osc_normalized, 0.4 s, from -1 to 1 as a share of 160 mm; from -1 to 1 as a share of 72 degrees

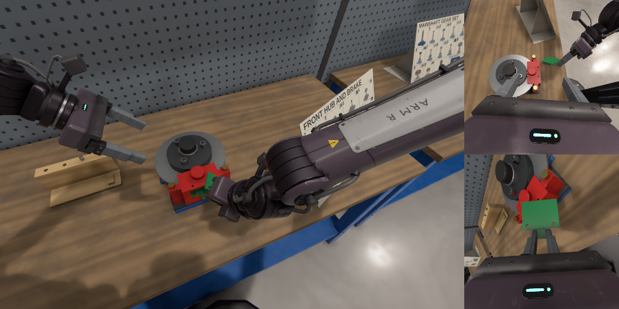R 385 38 175, 40 46 -79, -18 -81 -56, 18. L 438 193 329, 17 -68 -71, -96 -26 2, 89. Base. Head 0 50. Camera 132 2 654, 64 0 -77, 0 -100 0

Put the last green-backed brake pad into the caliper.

[-0.087, 0.087, -0.288, -0.327, -0.208, 0.195, 1.00, 0.013, 0.138, 0.184, 0.272, -0.001, 0.102, -0.63, 0.000, 0.000, 0.000, 0.000, 0.000]
